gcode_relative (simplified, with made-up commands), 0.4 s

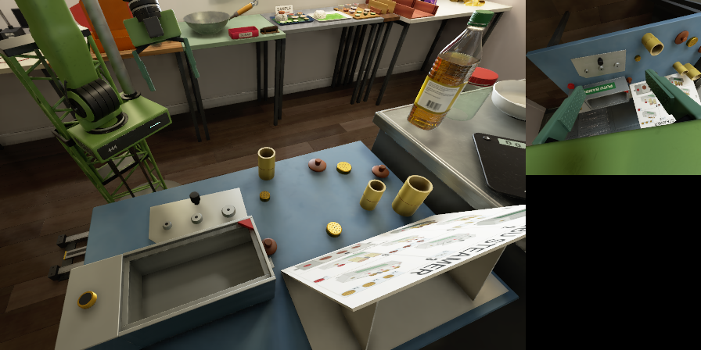R 575 43 1235, 39 -11 -91, 47 88 9, 104. Base. Camera 1114 -304 1508, -41 55 -72, 81 59 -1

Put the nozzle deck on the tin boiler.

M100 (base) -35.1 -50.7 3.2
